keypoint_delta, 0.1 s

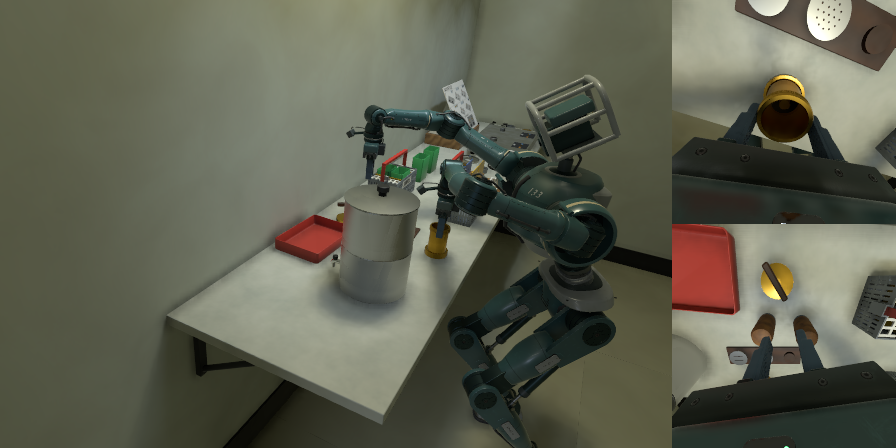R 157 577 1610, 0 100 0, 21 0 98, 34. L 391 681 1406, 0 100 1, 33 -1 94, 66. Base. Camera 1574, 3 44 90, 100 -6 0

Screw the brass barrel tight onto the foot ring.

R498501501501500499501500499 L498510501503500486500500513 B500500500
